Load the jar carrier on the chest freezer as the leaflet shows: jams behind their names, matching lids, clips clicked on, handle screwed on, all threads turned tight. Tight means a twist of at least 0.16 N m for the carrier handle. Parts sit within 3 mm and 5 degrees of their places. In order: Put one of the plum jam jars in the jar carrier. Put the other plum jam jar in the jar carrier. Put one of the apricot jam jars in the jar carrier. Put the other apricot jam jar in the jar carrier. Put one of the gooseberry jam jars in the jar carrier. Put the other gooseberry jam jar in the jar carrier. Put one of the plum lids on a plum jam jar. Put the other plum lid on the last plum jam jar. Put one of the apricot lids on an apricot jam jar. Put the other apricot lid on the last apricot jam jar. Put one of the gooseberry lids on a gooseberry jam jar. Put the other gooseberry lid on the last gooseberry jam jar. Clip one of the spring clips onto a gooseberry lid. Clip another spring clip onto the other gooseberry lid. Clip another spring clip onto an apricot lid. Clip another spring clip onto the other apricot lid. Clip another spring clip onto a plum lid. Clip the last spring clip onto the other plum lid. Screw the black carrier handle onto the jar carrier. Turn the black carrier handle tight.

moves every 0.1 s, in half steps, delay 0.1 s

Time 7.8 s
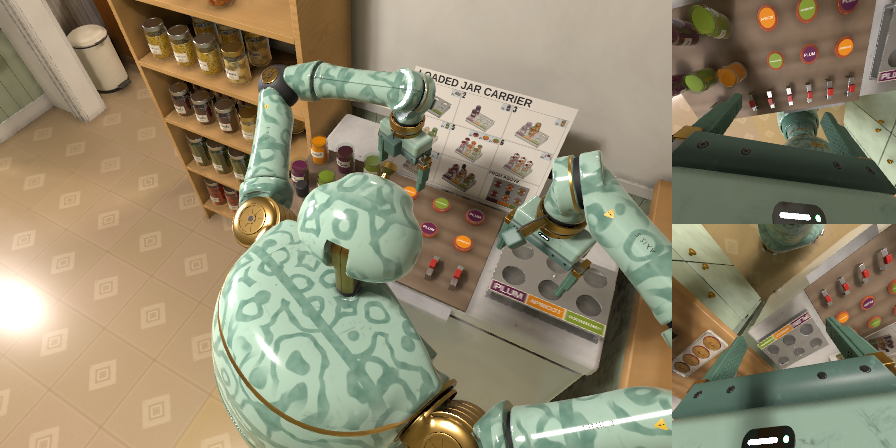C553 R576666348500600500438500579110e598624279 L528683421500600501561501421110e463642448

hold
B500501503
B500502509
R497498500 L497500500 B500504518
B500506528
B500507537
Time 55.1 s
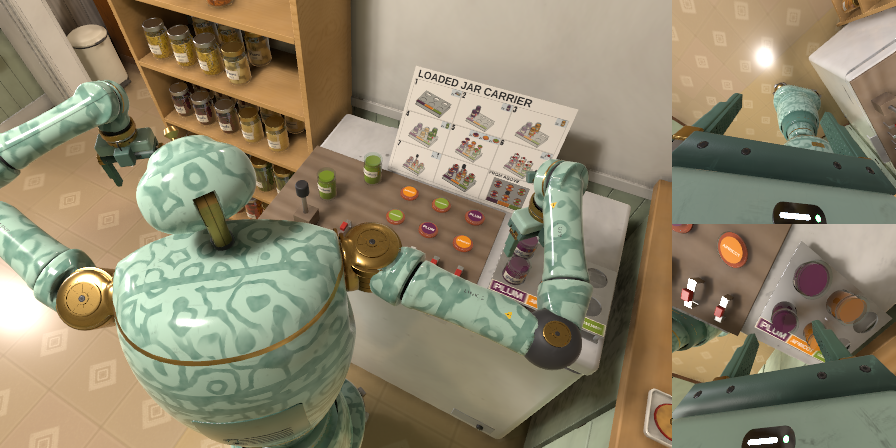C553 R594707385501600500596499528075e576669316 L381683421499600500599501514110e326642378

R405502559e526516560
R405502559500500503500e527516571
R405502559
R405502559
R405504559
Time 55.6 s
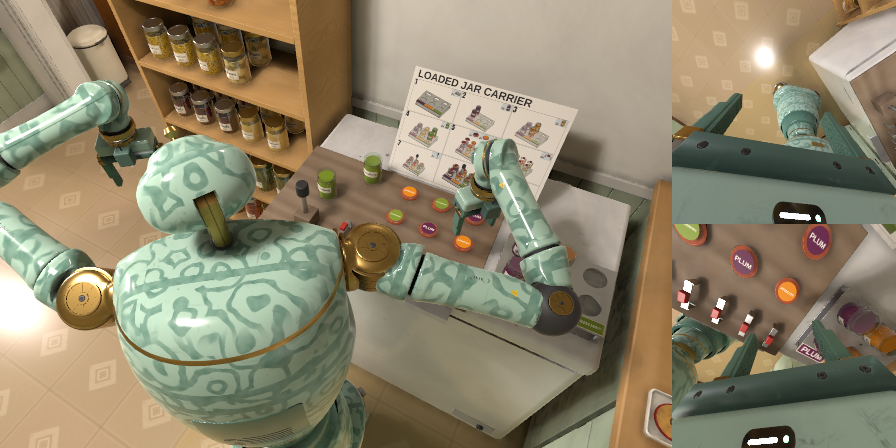C553 R566708403501600500596499527075e584673338 L381683421499600500599501514110e326642378

R405504559
R406502560
R408500559
R405502559
R405502559
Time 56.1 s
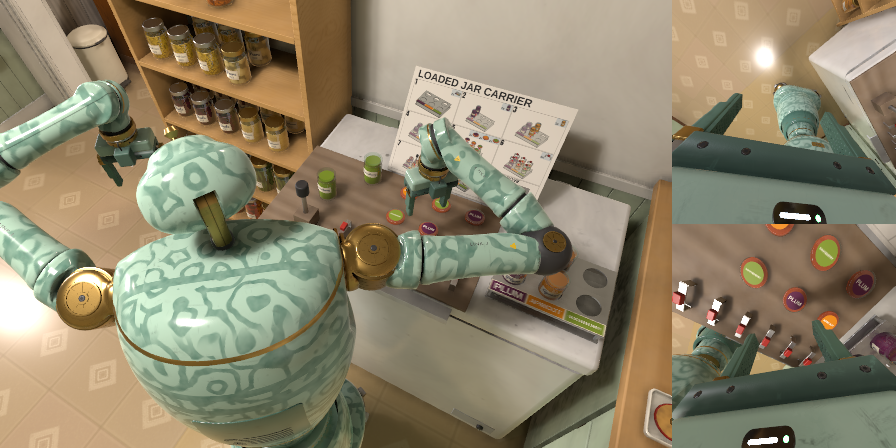C553 R543709417501600500596499528075e586669361 L381683421499600500599501514110e326642378

R406502560
R406502560e460466612
R408502559e449466606
R408500559502502501500
R406502560
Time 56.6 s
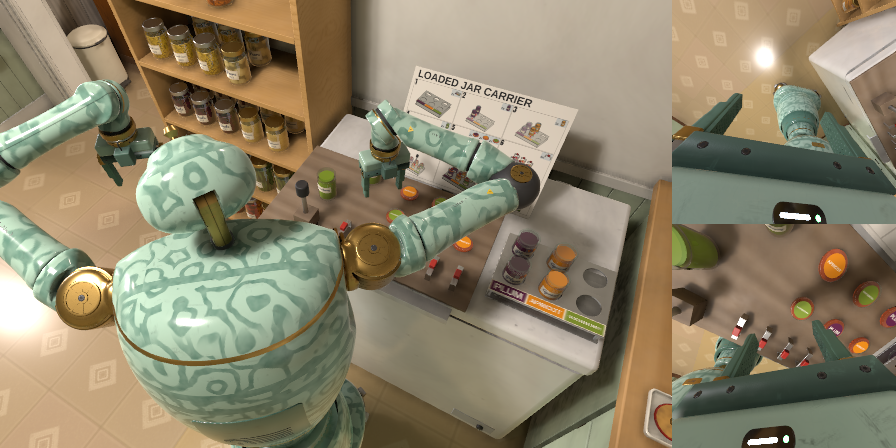C553 R515709435501600500596500528075e573659398 L381683421499600500599501514110e326642378

R406502560
R406502560
R412502557
R422504550
R443508538
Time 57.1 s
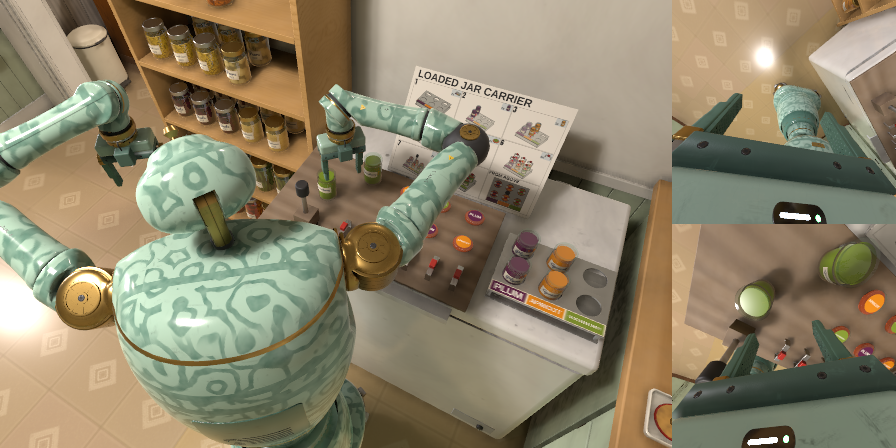C553 R490710450500600499596500527075e553657418 L381683421499600500599501514110e326642378

R463512526
R481508513
hold
hold
hold
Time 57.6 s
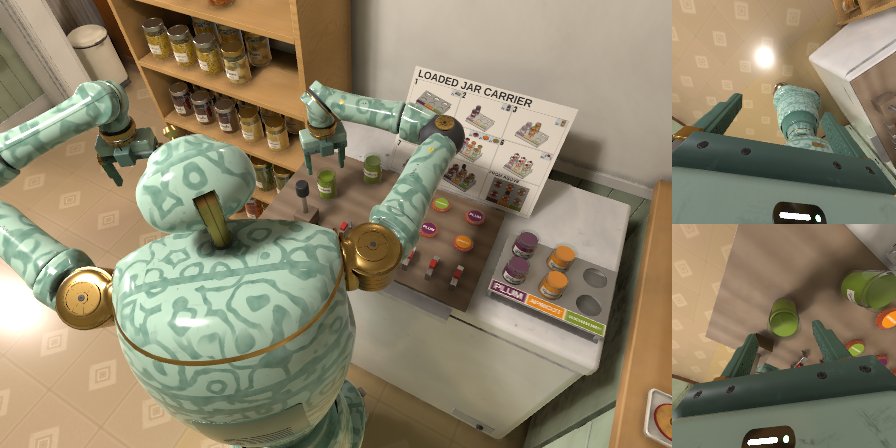C553 R483712455500600500596500527075e548658422 L381683421499600500599501514110e326642378

R500516500
R499534502
R500546500
R501548498
R501540498
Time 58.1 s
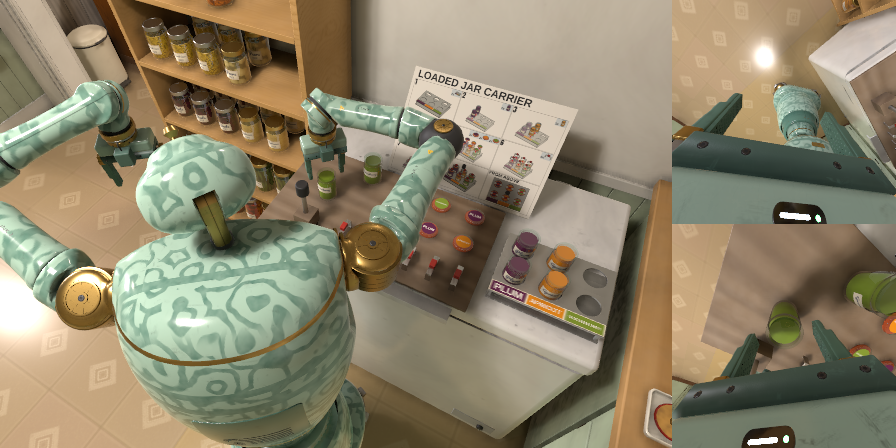C553 R483720455500600500596500527075e548663422 L381683421499600500599501514110e326642378

R498530499
R498518499
R500508500
hold
hold
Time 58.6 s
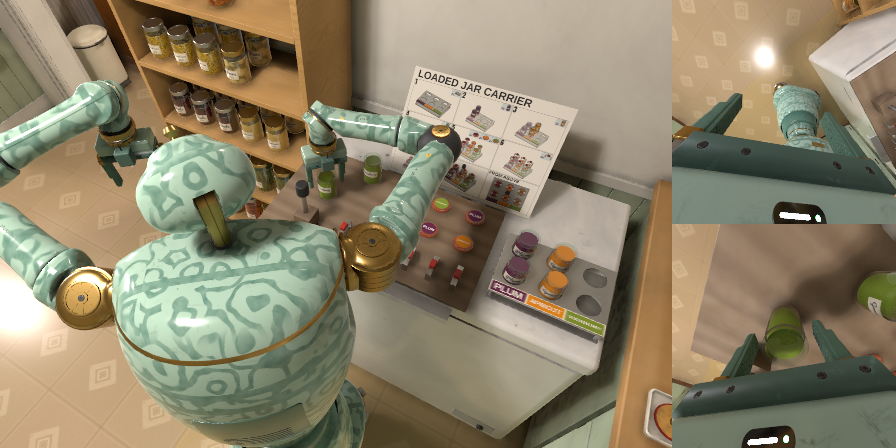C553 R483726455500600500596500527075e548666422 L381683421499600500599501514110e326642378

R501498498500500500462
hold
hold
hold
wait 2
R511486493
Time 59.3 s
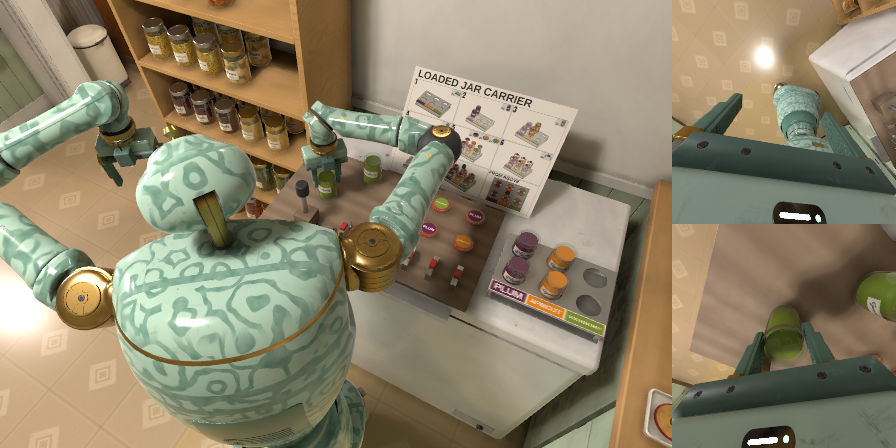C553 R483726455500600500596500527051e548666422 L381683421499600500599501514110e326642378

R524472486
R550466474
R576466461
R589470454
R595474451
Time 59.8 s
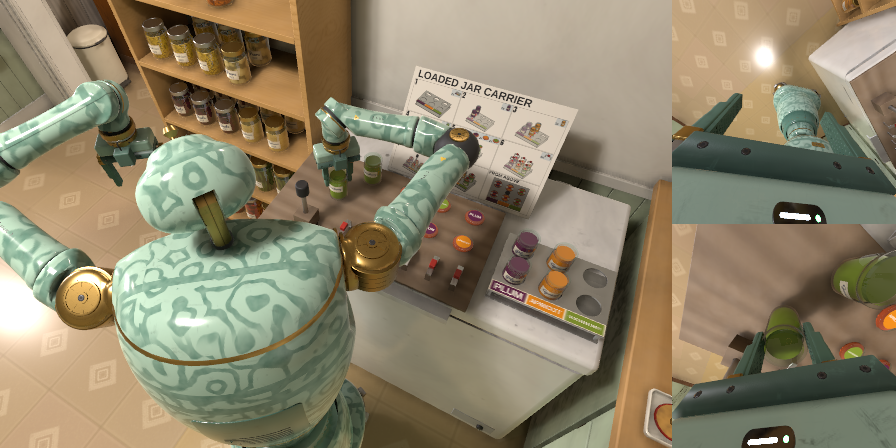C553 R496719449500600501596500527051e562662411 L381683421499600500599501514110e326642378

R596476449
R595474451
R596474452
R596476452
R596476452
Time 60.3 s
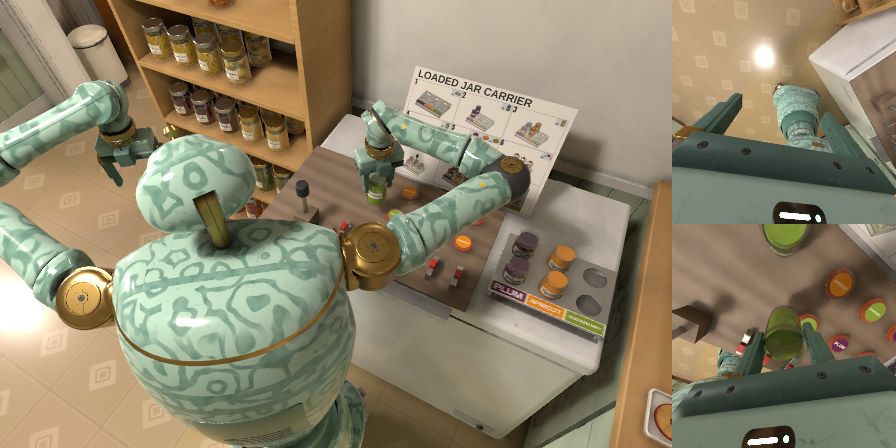C553 R523713437500600501596500527051e580663387 L381683421499600500599501514110e326642378

R596476452
R596476452
R596476452
R598476454e511528414
R598476454e505524419
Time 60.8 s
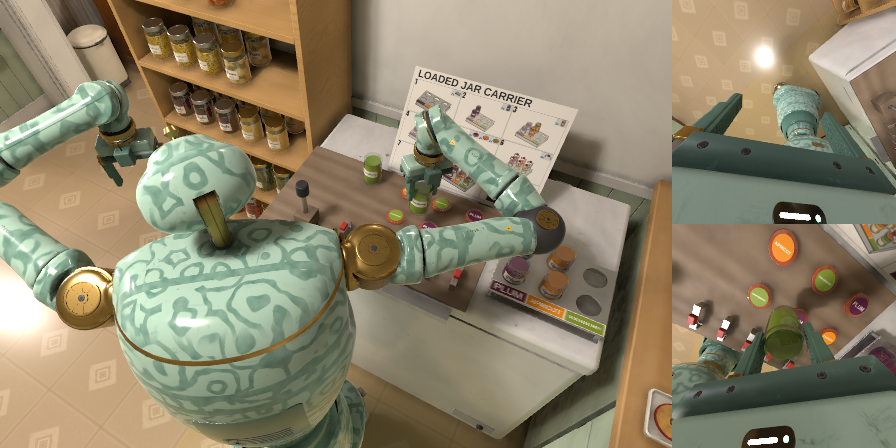C553 R549707424499600500596500527051e586670361 L381683421499600500599501514110e326642378

R596476452e498516423
R596476452e496498427
R598476454e493480432
R599474455e492472434
R598474454500498497500
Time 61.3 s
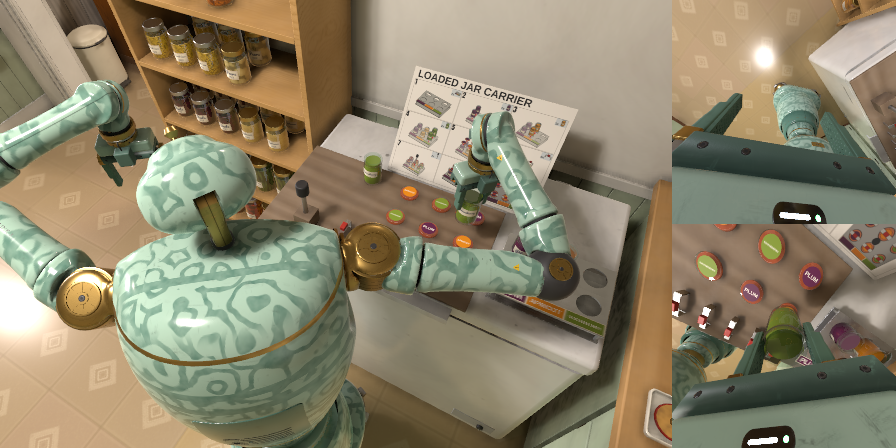C553 R575701411499600500596501527051e585669341 L381683421499600500599501514110e326642378

R599474452
R599476452
R598476454
R598474454e493476484
R599474452
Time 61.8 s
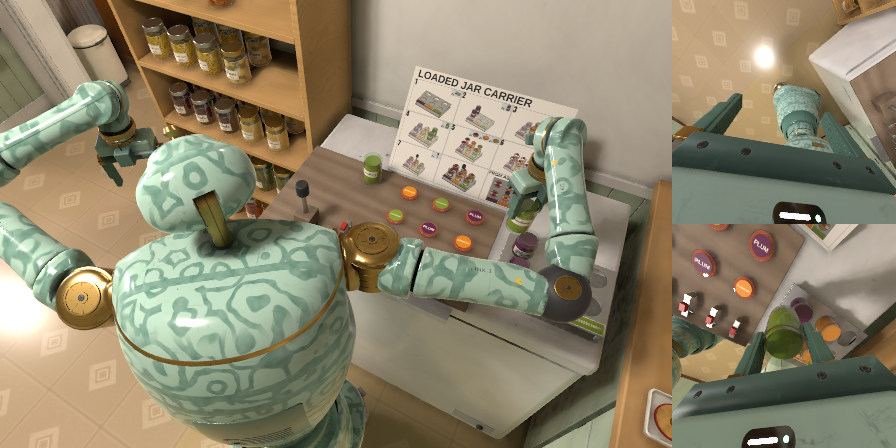C553 R602695399499600500596500528051e582661331 L381683421499600500599501514110e326642378

R600480450
R600486450
R599498452e504486517
R598514454e506498521
R588538459e510512526
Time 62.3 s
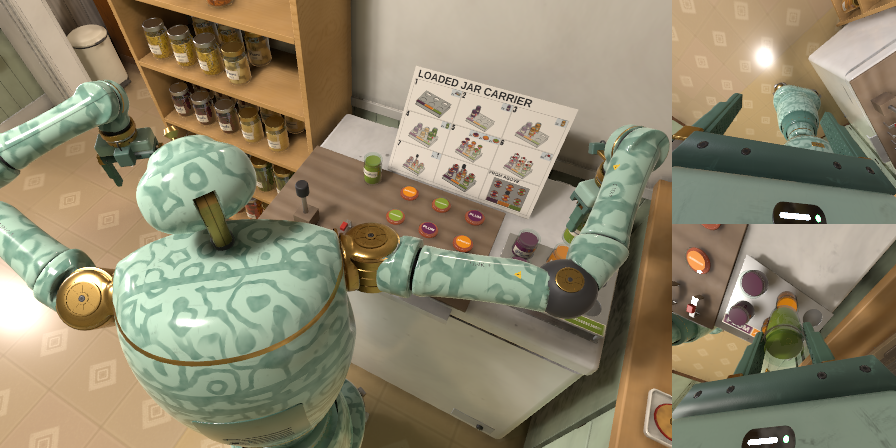C553 R628693386499600501596501528051e582657333 L381683421499600500599501514110e326642378

R576560464
R553576474
R531578484
R516564493
R506544499
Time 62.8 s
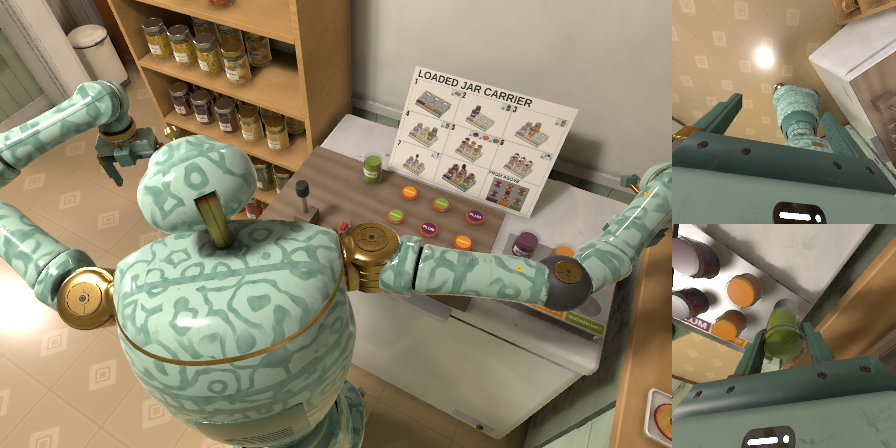C553 R643709379500600500596500528051e584663337 L382683421499600500599501514110e326642378

R500522500
hold
hold
hold
R497508500
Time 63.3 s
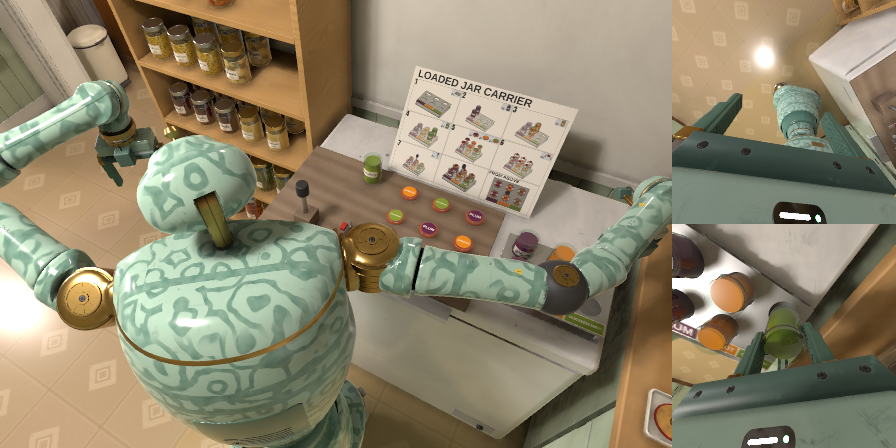C553 R644716379500600500596500528051e584666337 L381683421499600500599501514110e326642378

R496520502
R497532500e500524497
R498540499
R498538499
R498528499
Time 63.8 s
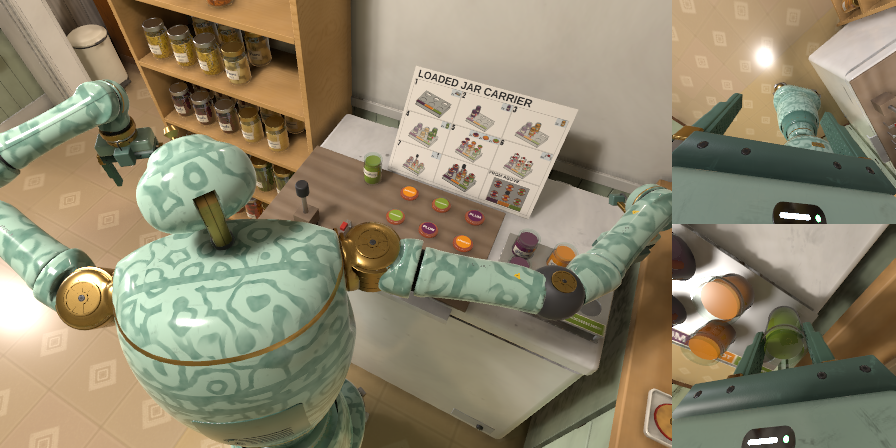C553 R643723379500600500596500528051e584670336 L381683421499600500599501514110e326642378

R500516500
R500508500500500500516
hold
hold
hold
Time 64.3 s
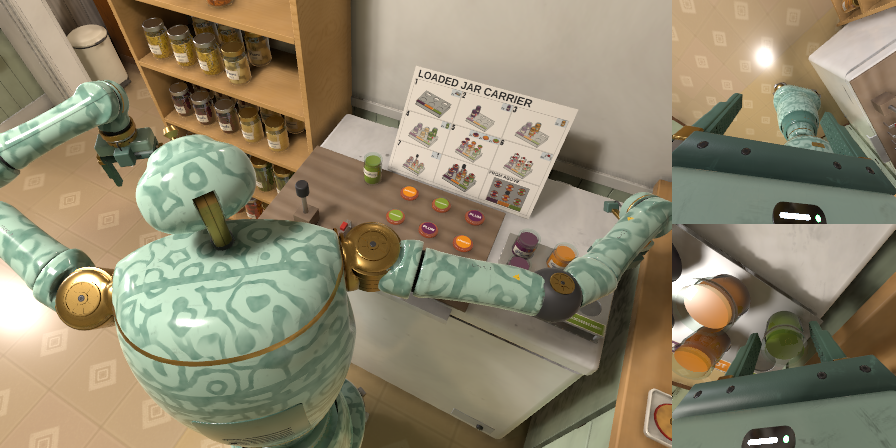C553 R643728379500600500596500528067e584672337 L381683421499600500599501514110e326642378

hold
hold
R498478499
R498452499
R498426499
R495414503500500500508e500464503
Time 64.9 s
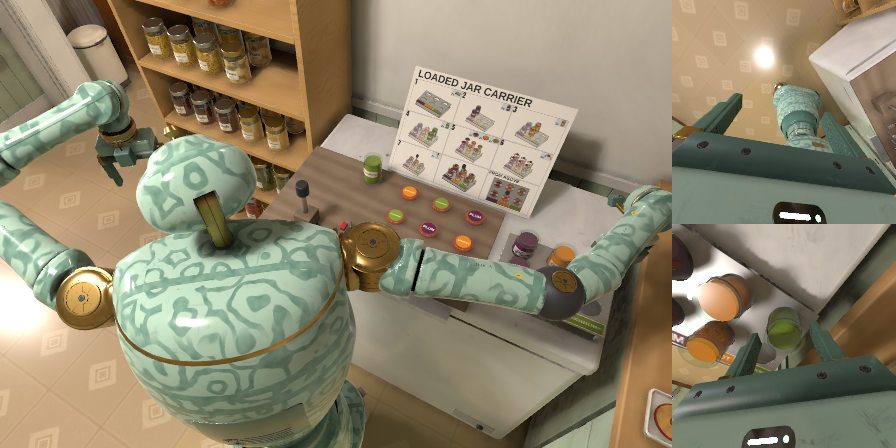C553 R643718379500600500596500528067e584667336 L381683421499600500599501514110e326642378

R468426523e496476492
R439450543
R420476556
R411494561
R407502563e502516501
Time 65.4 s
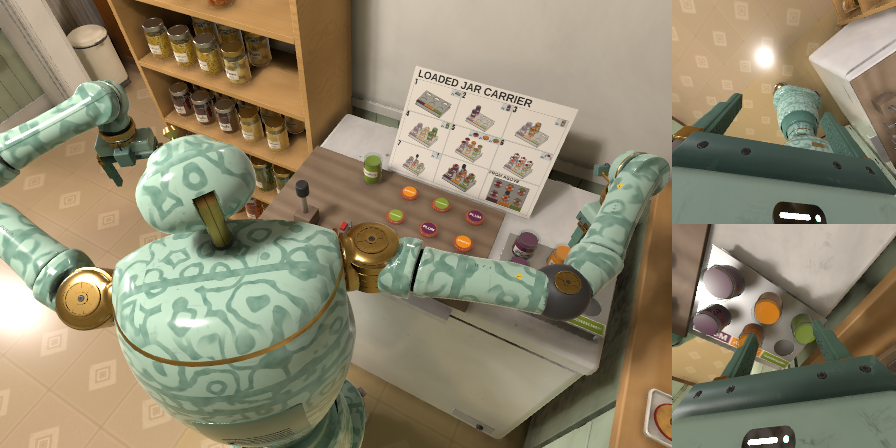C553 R627707390501600500596499528075e583664333 L381683421499600500599501514110e326642378

R407504563e504520511
R408504564
R408502564
R408502564
R405504565e508514540
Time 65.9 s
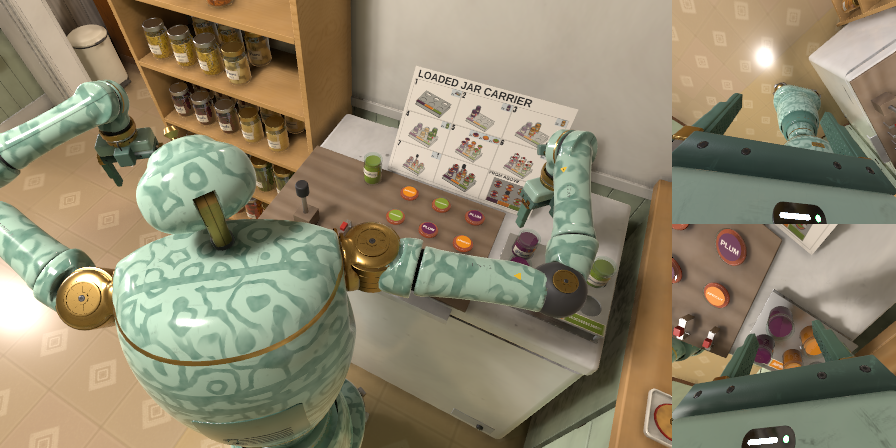C553 R605707406501600500596499527075e584667336 L381683421499600500599501514110e326642378

R408504564e509514549
R409502563e508510556
R409500563
R409502563
R408502564
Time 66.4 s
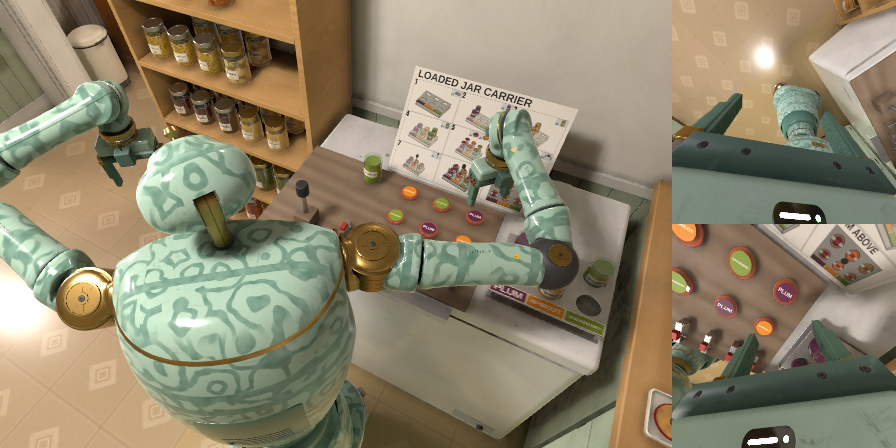C553 R578708425501600499596499527075e586668354 L381683421499600500599501514110e326642378

R409502563
R409502563
R409502563
R409502563
R411502564
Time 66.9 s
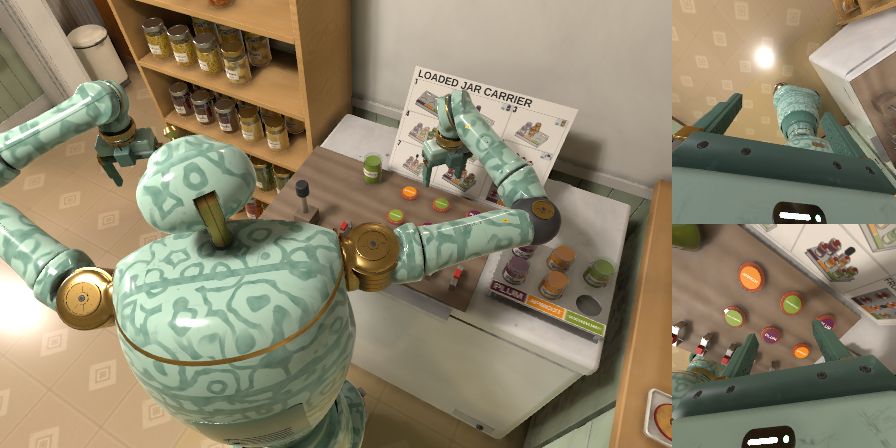C553 R556709440501600499596499528075e584666372 L381683421499600500599501514110e326642378

R409502563
R409502563e463486583
R411502564
R412500563
R418502559
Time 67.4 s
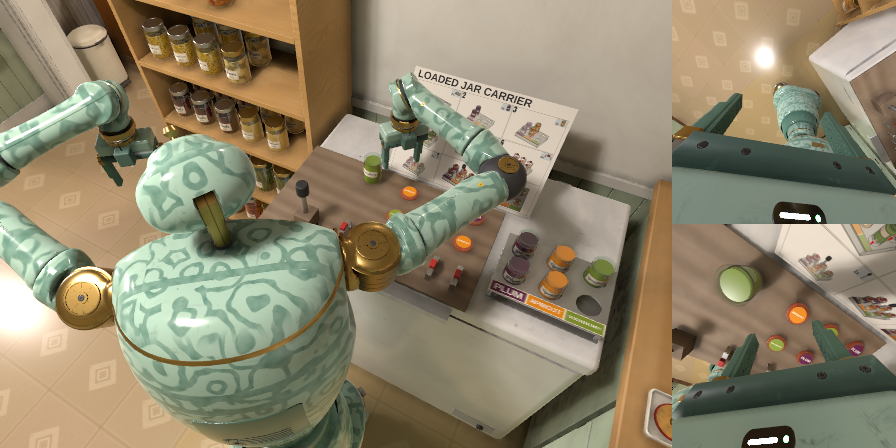C553 R529710459501600499596500528075e571663401 L381683421499600500599501514110e326642378

R426504556
R444508540
R464512525
R484508513
hold
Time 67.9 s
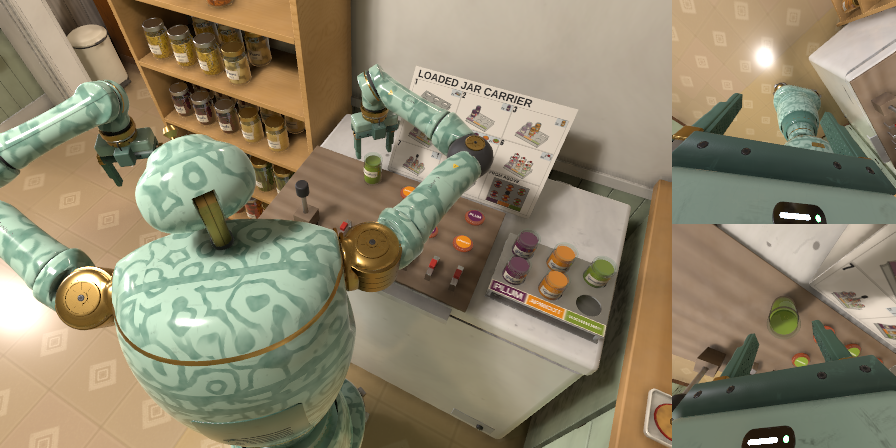C553 R516712468500600499596500528075e561664412 L381683421499600500599501514110e326642378

hold
hold
hold
R501516498
R503534497
R503546500
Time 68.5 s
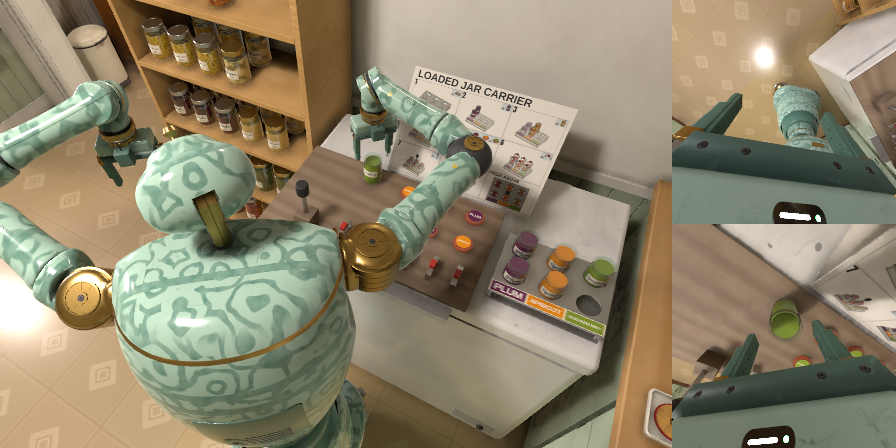C553 R516715468500600500596500528075e561664412 L381683421499600500599501514110e326642378

R501548498502500501500
R500540497
R500528497
R500516500
R500508500
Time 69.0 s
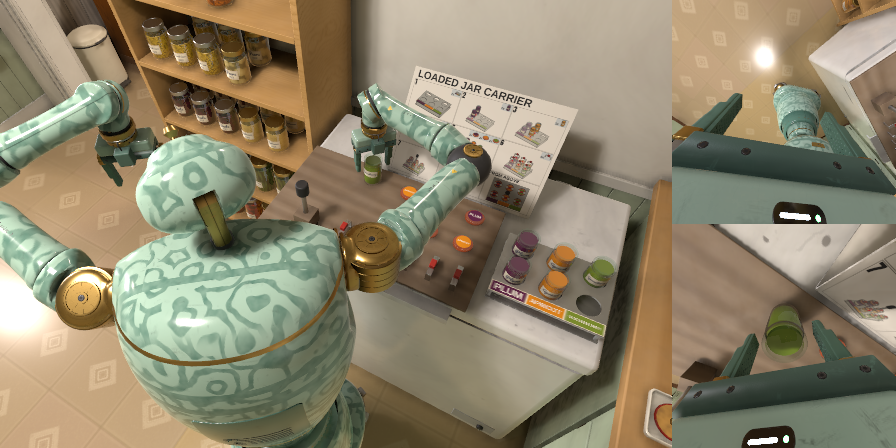C553 R516726468500600500596500527075e562670412 L381683421499600500599501514110e326642378

hold
hold
R500498500500500500462
hold
hold
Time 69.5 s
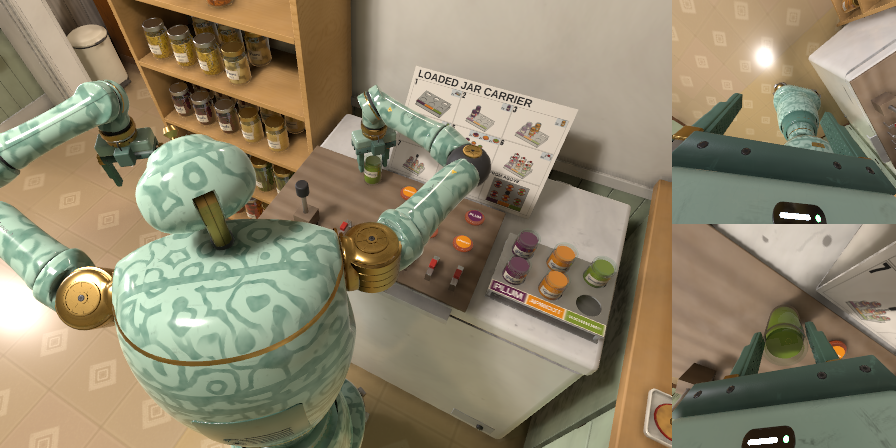C553 R516726468500600500596500527051e562670412 L381683421499600500599501514110e326642378

hold
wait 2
R500480497
R500462497
R500450500
R500452500
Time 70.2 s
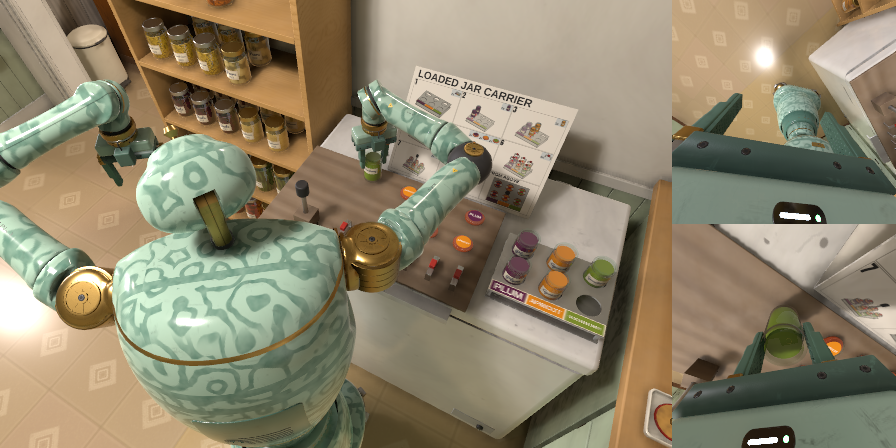C553 R516721468500600500596500528051e562668412 L381683421499600500599501514110e326642378

R498470499
hold
hold
hold
B496499500
B485497498
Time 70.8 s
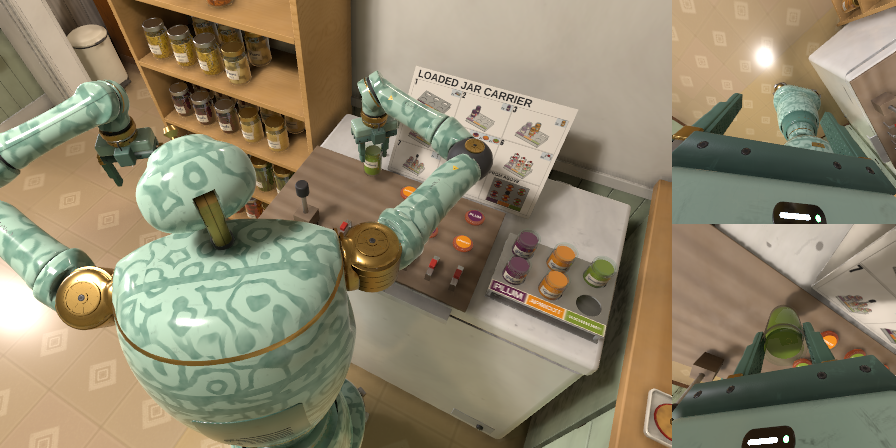C553 R516716468500600500596500527051e562666411 L381683421499600500599501514110e326642377

B471494495
B459490493
B450488491
R503496497 B446488491
B448489491
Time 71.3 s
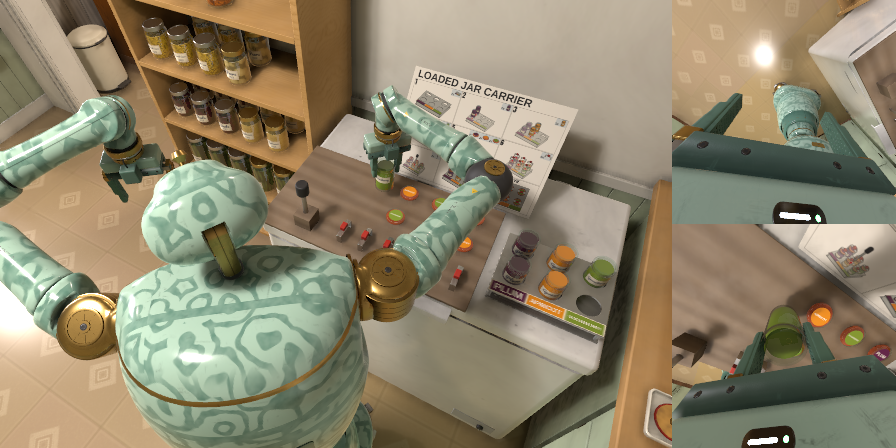C553 R527716447500600500597500525051e573666387 L391683404499600500599501512110e336642359

B455490493
B467492495
B482496497
hold
hold
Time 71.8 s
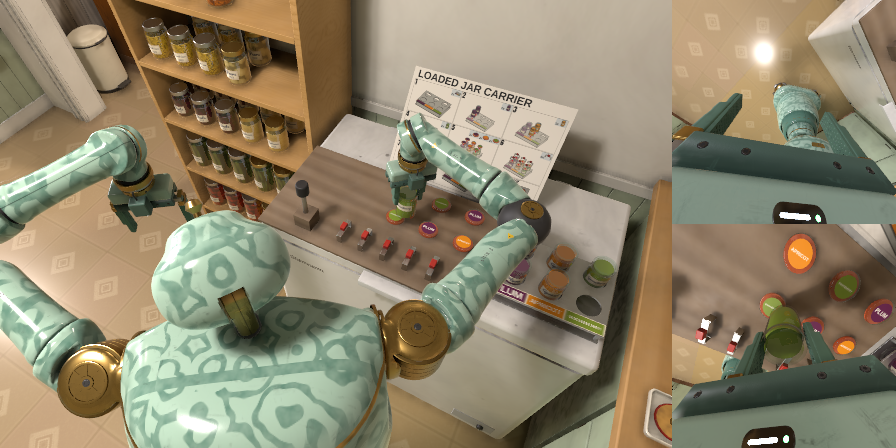C553 R536716429500600501597500523051e579666370 L399683387499600500600501510110e342642347

hold
hold
hold
hold
hold
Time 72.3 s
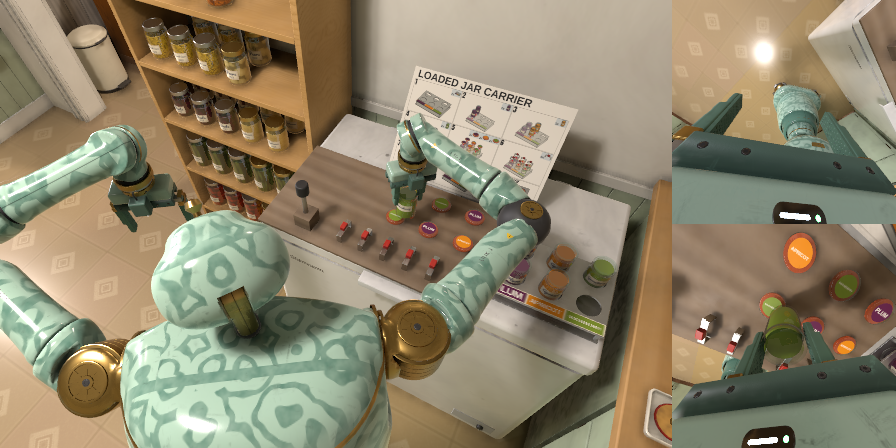C553 R535716429500600500597500523051e579666371 L399683388499600500600501510110e342642347

hold
R504496495
R516492487
R533486475
R556480460
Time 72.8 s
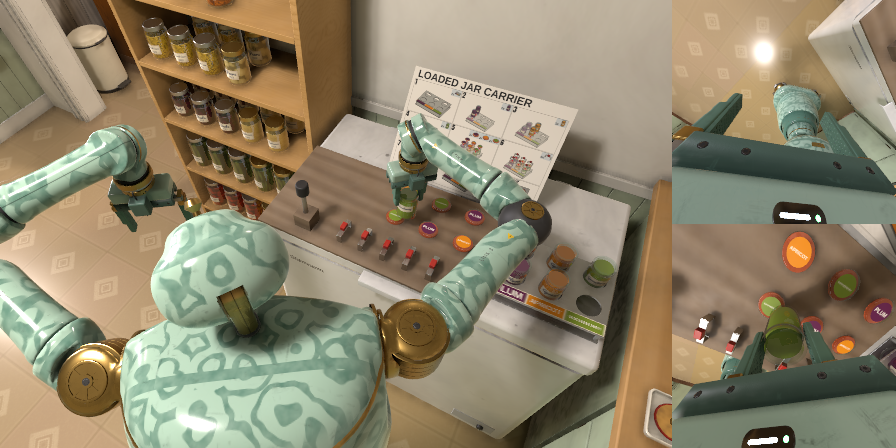C553 R538715428500600500597500523051e582665367 L399683388499600500600501510110e342642347

R572474448
R581472440500498500500
R585472438
R585472438
R585472438497500500500
